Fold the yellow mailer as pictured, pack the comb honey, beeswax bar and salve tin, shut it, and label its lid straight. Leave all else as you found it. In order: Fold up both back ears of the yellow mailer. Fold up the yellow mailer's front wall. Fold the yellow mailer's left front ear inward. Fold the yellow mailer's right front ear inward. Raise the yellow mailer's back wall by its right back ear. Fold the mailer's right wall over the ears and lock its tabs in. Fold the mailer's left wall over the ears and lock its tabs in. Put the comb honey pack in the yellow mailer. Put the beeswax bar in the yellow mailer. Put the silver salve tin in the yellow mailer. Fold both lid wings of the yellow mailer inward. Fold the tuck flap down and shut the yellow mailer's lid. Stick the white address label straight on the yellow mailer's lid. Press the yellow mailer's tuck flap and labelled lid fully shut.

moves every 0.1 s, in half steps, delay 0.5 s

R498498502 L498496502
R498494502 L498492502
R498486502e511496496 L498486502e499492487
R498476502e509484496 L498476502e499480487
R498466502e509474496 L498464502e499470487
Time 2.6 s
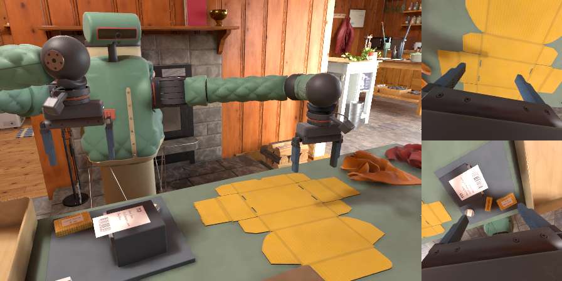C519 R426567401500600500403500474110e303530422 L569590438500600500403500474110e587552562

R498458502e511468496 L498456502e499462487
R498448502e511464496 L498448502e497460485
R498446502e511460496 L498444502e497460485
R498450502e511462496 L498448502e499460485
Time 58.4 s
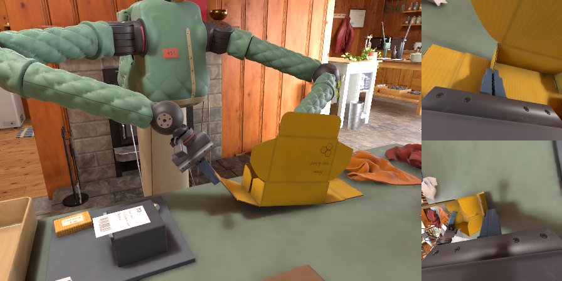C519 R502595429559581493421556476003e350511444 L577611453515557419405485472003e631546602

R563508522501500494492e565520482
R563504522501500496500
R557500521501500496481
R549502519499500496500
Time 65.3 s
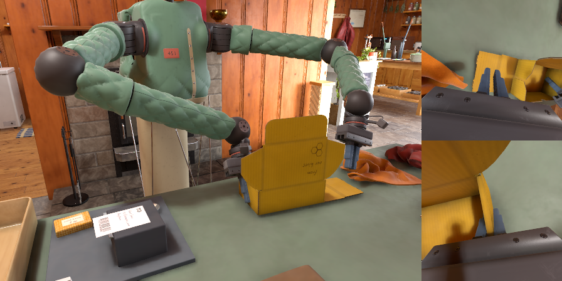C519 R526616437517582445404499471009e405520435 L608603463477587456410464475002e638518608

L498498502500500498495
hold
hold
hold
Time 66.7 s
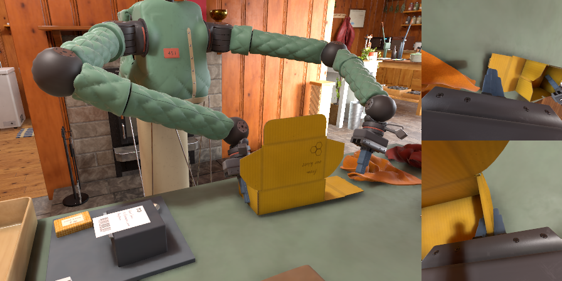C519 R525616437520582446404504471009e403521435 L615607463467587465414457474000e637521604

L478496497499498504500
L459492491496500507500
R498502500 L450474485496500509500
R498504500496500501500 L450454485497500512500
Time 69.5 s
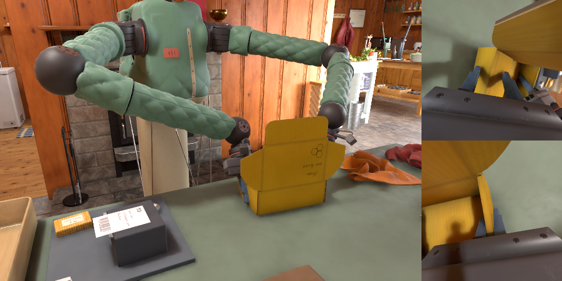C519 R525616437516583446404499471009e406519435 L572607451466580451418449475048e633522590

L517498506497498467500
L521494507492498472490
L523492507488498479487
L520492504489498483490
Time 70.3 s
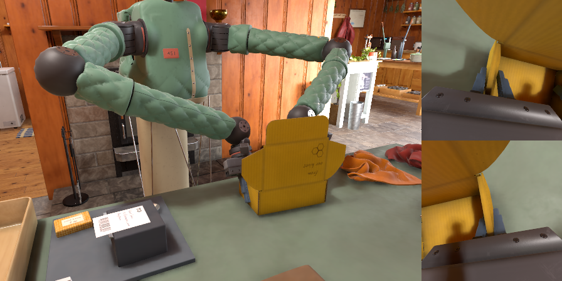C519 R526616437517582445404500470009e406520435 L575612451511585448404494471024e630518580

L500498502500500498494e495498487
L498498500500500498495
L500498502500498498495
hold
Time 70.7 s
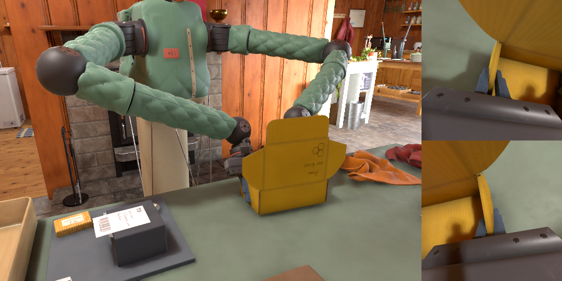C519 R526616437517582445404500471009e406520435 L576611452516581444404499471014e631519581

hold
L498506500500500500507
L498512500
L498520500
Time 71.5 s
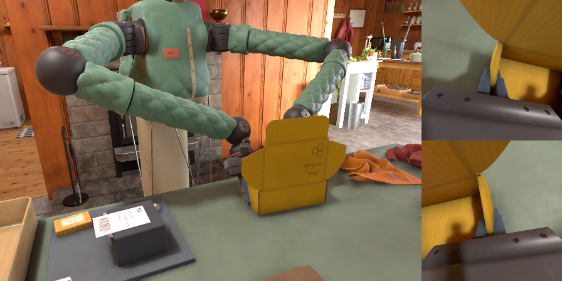C519 R526616437516582446404500471009e406519435 L576612452517581444404500471009e631519581

L498526502
R497500497492498498500 L498524502
hold
hold
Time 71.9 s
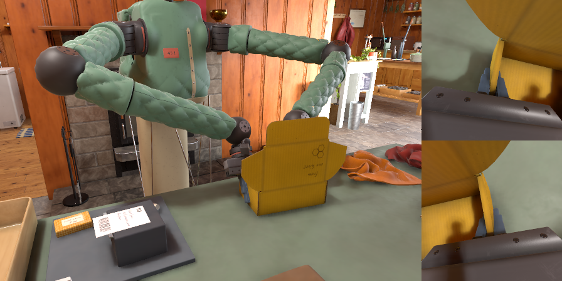C519 R526616437516583446404500471009e406520435 L576615451517581444404500471009e630520580

hold
R497496497492498498514 L500506500496498499512e495510493
R497488497492498498517 L500490500496498499516e497500493
R497464497 L498462498e502490500
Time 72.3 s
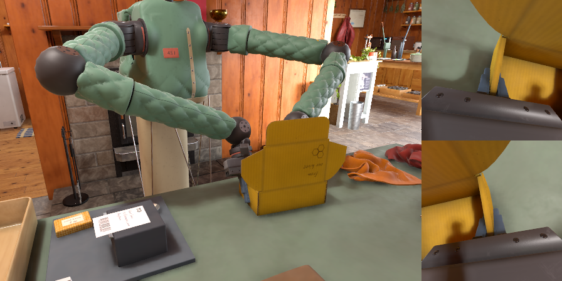C519 R526616437516583446404500471009e406520435 L576616452517582445404500471010e630521580

R496438499 L498430500e505470503
R498410502 L499402504496502499500e508452508
R489400506500500500509 L501394504496506499500e510448512
R459422509505496503500 L508416508496516501500
R426452510513494507511 L518444510496528501500
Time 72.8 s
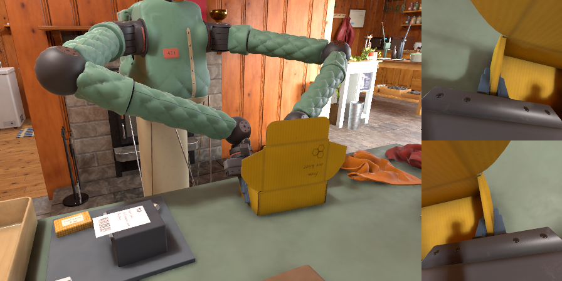C519 R526616437516583446404500471019e406519435 L576616452517582445404500471011e630520579

R401478511519492508500 L524464513496536501500
R390486509521492509508 L524470513495538503500
R381494501520492511500e388482514 L524472513493538503500e511470535
R385496491518492510507e391482519 L521474515493536503500e504484511
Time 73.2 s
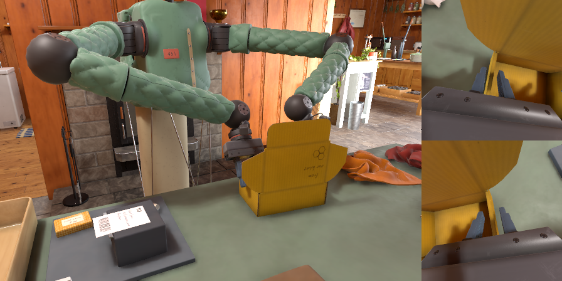C519 R525600437517581445404500470035e402510434 L576599452516581443404500472025e632511583

R386496479517492508500e390488525 L523472515493536503500e505464524
R388500471517494508507 L526476520495536503500
R389500465515494507500 L527472518493538503500
R390498461515494507507 L525472518493538503500
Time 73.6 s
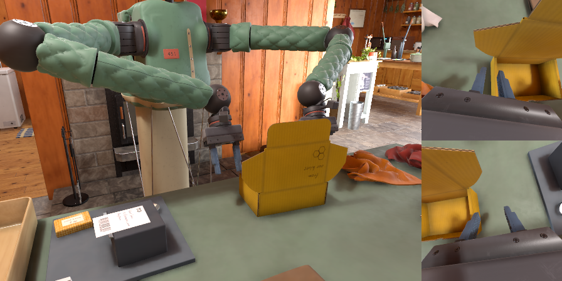C519 R507593440515588455406498465054e382504435 L581590454501579439400498495025e636504594

R393498464515496507500 L523472515494536501500
R391498464515496507507e415492541 L523472515495538503500e501522506
R391498464513494507500e421492542 L522478513495538503500e503552513
R393496464513494507506e429498542 L515482505493538503500e501568504
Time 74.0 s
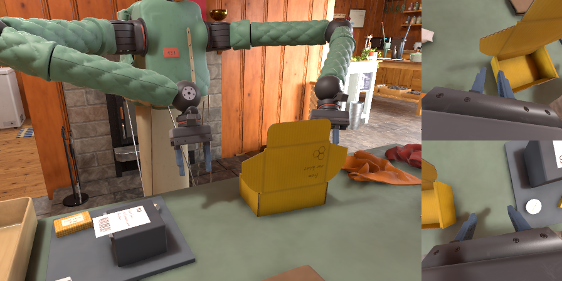C519 R483593436512593467409497460068e358501441 L586585457484576437402497521025e638497602

R395498465513494507500e433504543 L513492497493538503500e497564485
R392496462513494507507e440502542 L510490484493538503500
R393498464513494507500e446504539 L503500476493536503500
R391498464513496507507e455504537 L501502469493536503500
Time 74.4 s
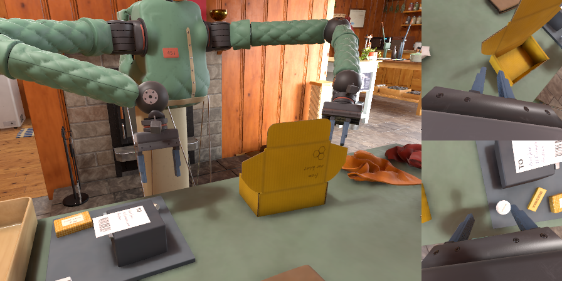C519 R460593428509597477410498456082e336500450 L592579460466573441412496547025e639496609

R393498466513496507500e462504533 L499504467493538503500
R397504467513494507503 L501506467493538503500
R416526473511494505500 L503502468493536503500
R442554483507498504500 L504504470494534501500
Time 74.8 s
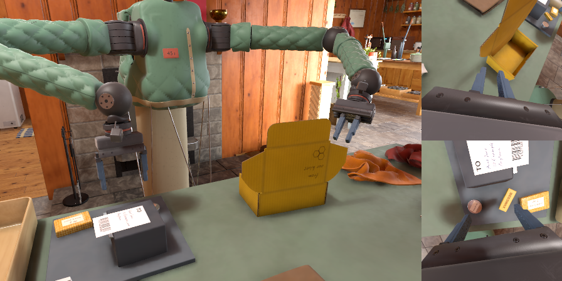C519 R438592421505599487413498451095e319499461 L595577459449570449428497569025e639507609

R469560493503500503500 L504502472494532501500
R490548500 L503504478496526501500
R500526502 L503500488498514502500e482508453
hold
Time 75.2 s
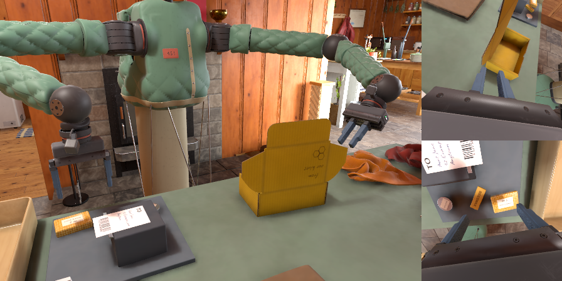C519 R415593413501600497415499448105e307500471 L595578452436567462449500586025e636515597

L501494506500500500500
hold
L500498502
hold
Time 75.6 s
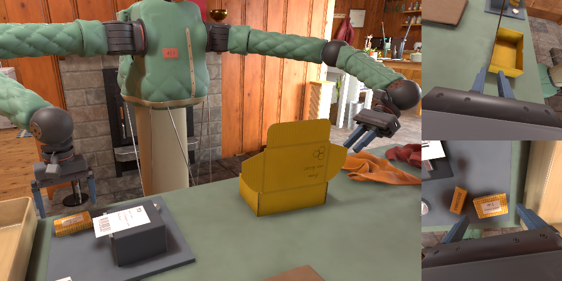C519 R407605410500600501415500447105e306503472 L596579446428565475470503595025e632520585

hold
L503498503
R502496502 L505498505
hold
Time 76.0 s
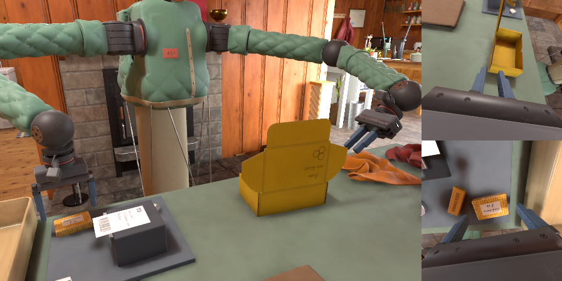C519 R407606411500600500415500447105e306503472 L596579445427564476471503596025e632519584

hold
hold
R502510502500500500497
R501522504
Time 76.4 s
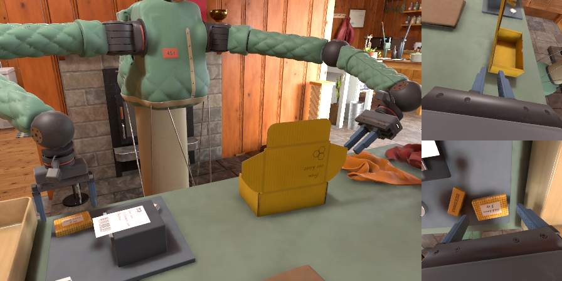C519 R407606410500600500415500447105e306503472 L596579445427564476471503596025e632519583

R503532507
R503536507e526506477
R501532504e526502477
R500524502
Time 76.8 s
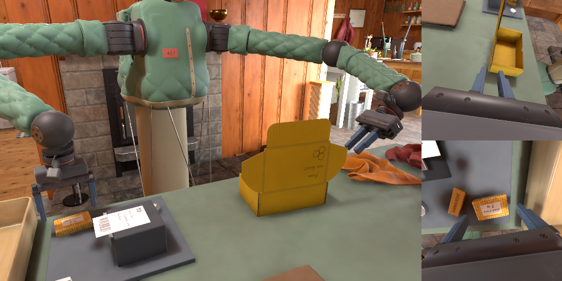C519 R408606410500600500415500447105e307503472 L596579445427564476471503596025e632519584

R500512502
hold
hold
R500496502498500500478
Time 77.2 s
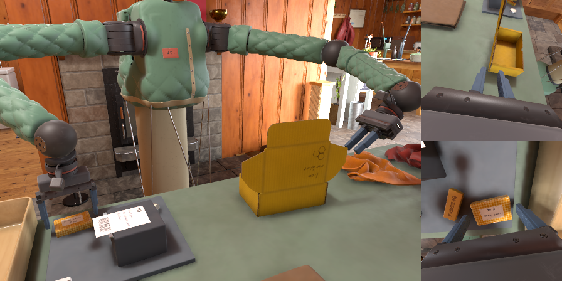C519 R408613411500600501415500447102e309505470 L596579445427564476471503596025e632519584

hold
hold
hold
hold
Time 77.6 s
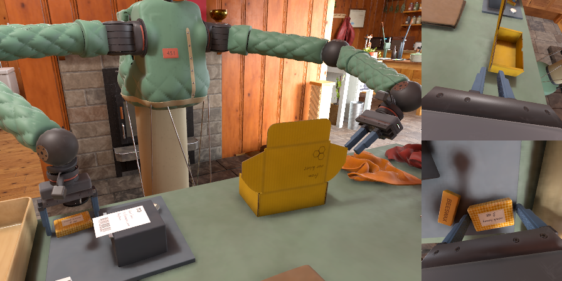C519 R408617411500600500415500447102e310505469 L596579445427564476471503596025e632519584

hold
R502496502500500502495
hold
hold
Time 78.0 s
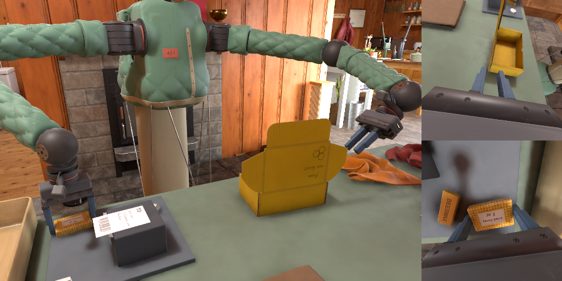C519 R408616411500600500415500447085e309505469 L596579445427564476471503596025e632519584

hold
R499498504500500500500
R499494504
R499476504
R500452502
R502420502
R509398506
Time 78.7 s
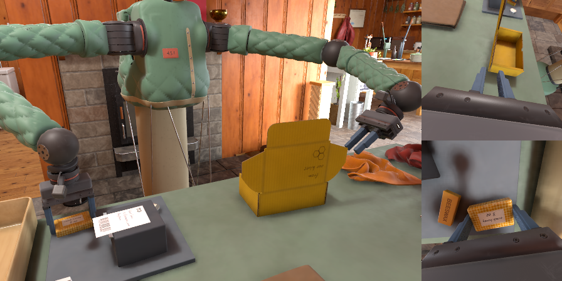C519 R408616411499600500415499447085e310505469 L596579445427564476471503596025e632519584

R535404516502502498500
R564426524e538480467
R593458533500504500500e561480446
R607482536500506500500
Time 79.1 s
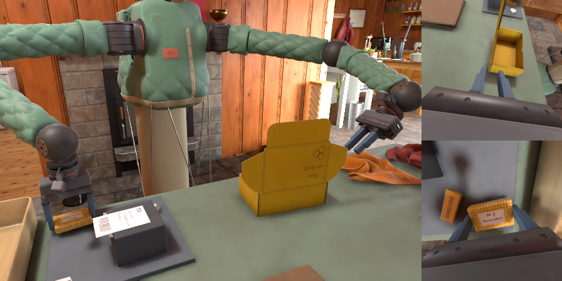C519 R408612411499600500415499447085e308504470 L596579445427564476471503596025e632519584

R610496539500508500500
R610496539500506500500
R609496542500506500500e596494435
R606496542500506500500e600488438 L499496504
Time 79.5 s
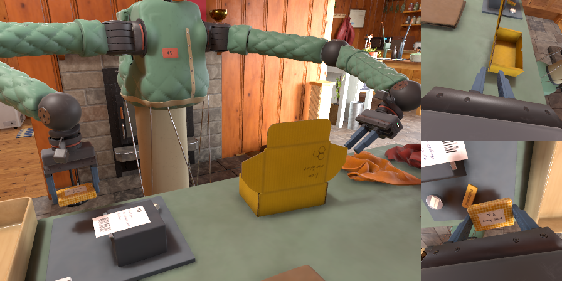C519 R414595413500600501415501448085e308501471 L597579446427564476471503596025e632519584

R606494538500506500500
R608494538500506498500
R608498540500506498500
R606496538498506500500e610502455
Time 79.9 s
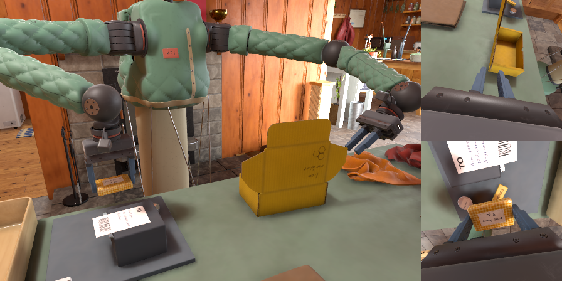C519 R437593420500600500412500452085e322499459 L597580445427564476471503596025e632519584

R608496538498506500500e620496457
R608494540500506500500
R606494538500506498500
R609498536500506498500
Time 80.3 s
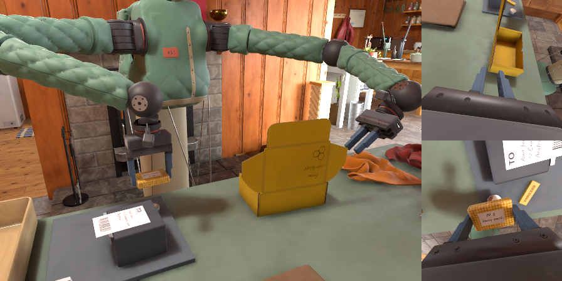C519 R460593428500600501410500456085e341497447 L596580445427564476471503596025e632519584

R609498528500506500500e624510478
R609498524500506500500e627504483
R610500520
R611498516498504498500
